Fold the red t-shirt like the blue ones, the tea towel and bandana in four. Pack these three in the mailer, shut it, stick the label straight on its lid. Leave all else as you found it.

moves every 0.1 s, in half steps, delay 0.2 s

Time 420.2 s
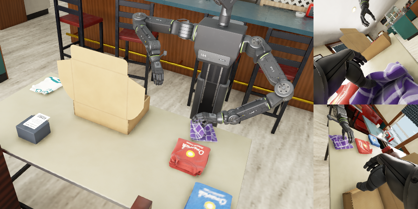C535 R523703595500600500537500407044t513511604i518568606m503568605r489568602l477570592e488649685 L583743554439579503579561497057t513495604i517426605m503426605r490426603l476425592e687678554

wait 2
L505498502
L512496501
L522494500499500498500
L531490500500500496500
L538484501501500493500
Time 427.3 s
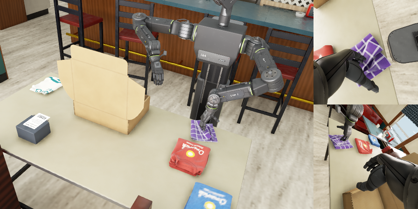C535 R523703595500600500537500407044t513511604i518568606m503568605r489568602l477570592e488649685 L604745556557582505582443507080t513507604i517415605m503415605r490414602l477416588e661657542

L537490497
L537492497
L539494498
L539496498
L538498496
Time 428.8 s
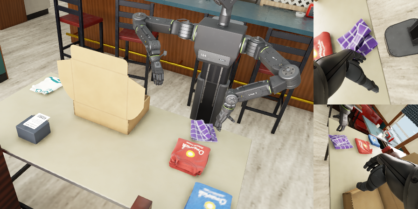C535 R523703595500600500537500407044t513511604i518568606m503568605r489568602l477570592e488649685 L626741554557582505582443506080t513507604i517415605m503415605r490414602l477416588e683652546

L521476501
L515480499
L512486501
hold
hold
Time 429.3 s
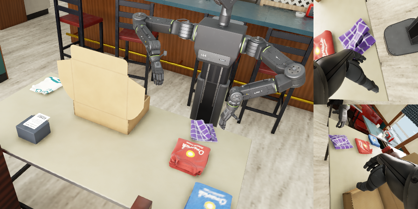C535 R523703595500600500537500407044t513511604i518568606m503568605r489568602l477570592e488649685 L629737553557582505582443507080t513507604i517415605m503415605r490414602l477416588e689651548

hold
hold
L495496503
L489492505
L476484510499500498500
L463480516
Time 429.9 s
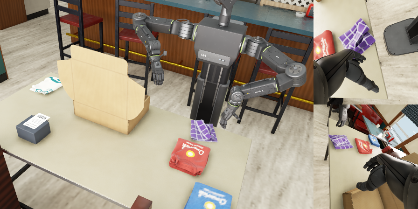C535 R523703595500600500537500407044t513511604i518568606m503568605r489568602l477570592e488649685 L630736553557582505582443507080t513507604i517415605m503415605r490414602l477416588e689650548

L449474519500498496500
L438474523
L432476526502498495500
L428480526500498496500
L428486526500498496500e414494481
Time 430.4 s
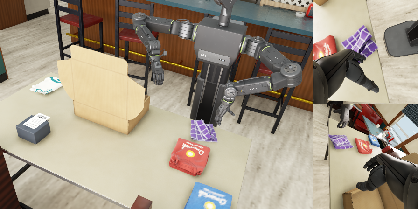C535 R523703595500600500537500407044t513511604i518568606m503568605r489568602l477570592e488649685 L621732556559581505580441507080t513507604i517415605m503415605r490414602l477416588e682650545

L426492526500498496500e411498485
L427498524502498495500
L427504524501498493500
L426510522
L427516524500498496500e405510503
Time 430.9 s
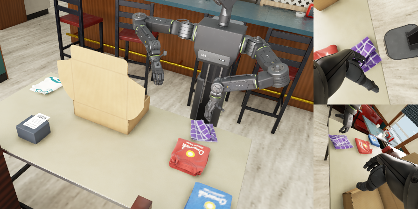C535 R523703595500600500537500407044t513511604i518568606m503568605r489568602l477570592e488649685 L605730562563578507577437508080t513507604i517415605m503415605r490414602l477416588e661650541

L428524521500498496500e401502508
L434530520501500493500e405508512
L446544516501500493500e416522516
L461554511499498494500
L479562508
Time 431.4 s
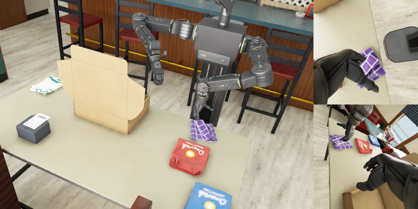C535 R523703595500600500537500407044t513511604i518568606m503568605r489568602l477570592e488649685 L591734565566575508574433508080t513507604i517415605m503415605r490414602l477416588e646651542

L493558504e483550511
L499546503
L504534503
hold
hold
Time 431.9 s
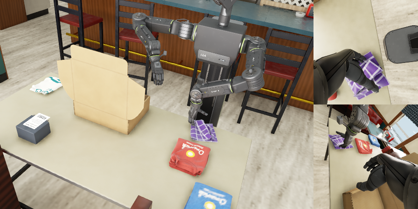C535 R523703595500600500537500407044t513511604i518568606m503568605r489568602l477570592e488649685 L588745567568573508572432509080t513507604i517415605m503415605r490414602l477416588e638660545

hold
hold
L504500500
L507500501i501499500m500499500
L512502501
L518502500
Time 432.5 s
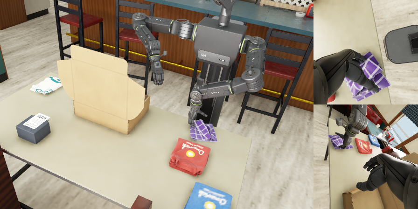C535 R523703595500600500537500407044t513511604i518568606m503568605r489568602l477570592e488649685 L588746567568573508573432509079t513507604i517415606m503415605r490414602l477416588e638661545

L522502500
L527500500502500499500
L529500499
L530500498
L530500498
